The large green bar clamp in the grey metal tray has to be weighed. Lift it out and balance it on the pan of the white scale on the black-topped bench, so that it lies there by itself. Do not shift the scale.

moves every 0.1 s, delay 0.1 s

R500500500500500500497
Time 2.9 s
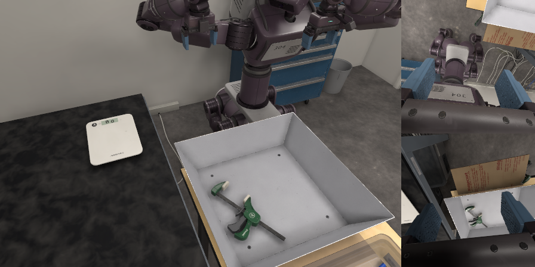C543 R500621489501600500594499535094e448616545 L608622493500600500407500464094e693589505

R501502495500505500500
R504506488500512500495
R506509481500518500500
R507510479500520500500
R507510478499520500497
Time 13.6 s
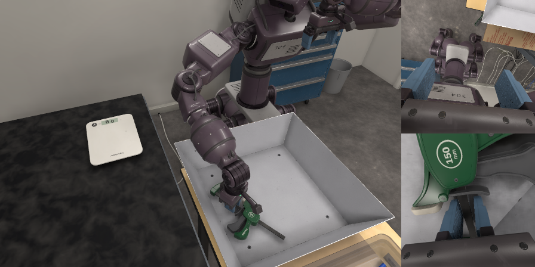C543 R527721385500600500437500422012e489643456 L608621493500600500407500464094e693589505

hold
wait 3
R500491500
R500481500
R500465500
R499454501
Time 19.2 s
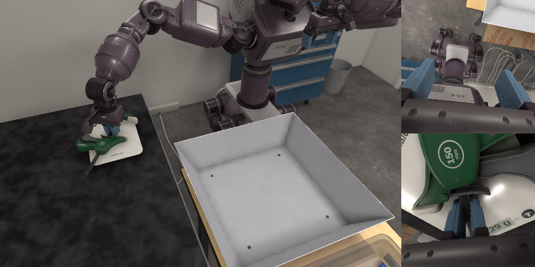C543 R423674430500600499402500520012e456601506 L608621493500600500407500464094e693589505

hold
hold
hold
hold
hold
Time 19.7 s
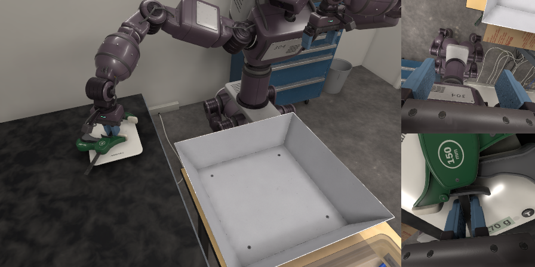C543 R423673430500600500402500520012e456601506 L608621493500600500407500464094e693589505

R500500500501500500524
hold
hold
hold
hold
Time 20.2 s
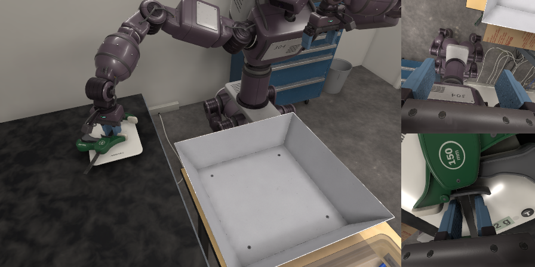C543 R423673430500600500402500520035e456601506 L608622493500600500407500464094e693589505

hold
R500493500
R500483500
R502468502499500500513
R507455507
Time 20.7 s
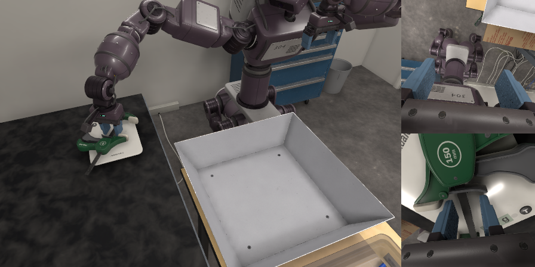C543 R423669430500600500402500520036e456600508 L608622493500600500407500464094e693589505

R515450515500500500540
R524454523501500500540e500481535
R529465527501500500540
R528476525500500500537
R520487519
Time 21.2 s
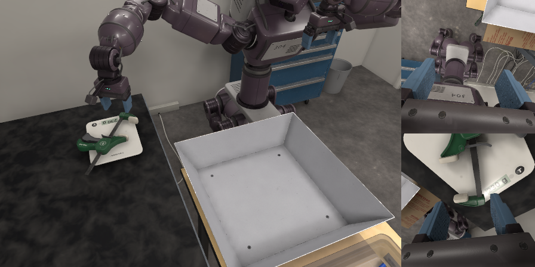C543 R433648439500600500402500520076e457590524 L608621493500600500407500464094e693589505

R510495509
hold
hold
hold
hold
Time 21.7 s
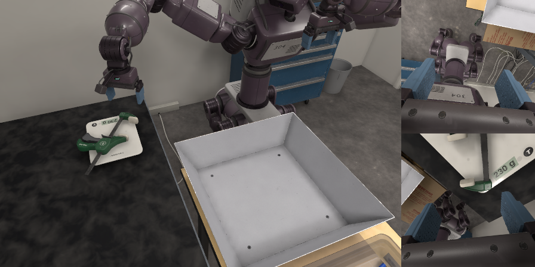C543 R437646443500600500402500520094e457589526 L608622493500600500407500464094e693589505

hold
hold
hold
hold
hold
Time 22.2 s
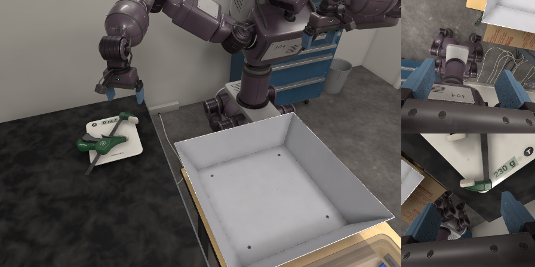C543 R437646443500600500402500520094e457589526 L608622493500600500407500464094e693589505

hold
hold
hold
hold
hold
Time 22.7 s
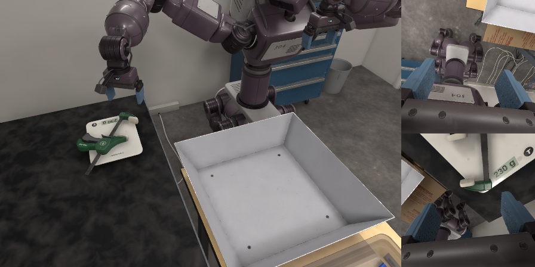C543 R437646443500600500402500520094e457589526 L608621493500600500407500464094e693589505

done
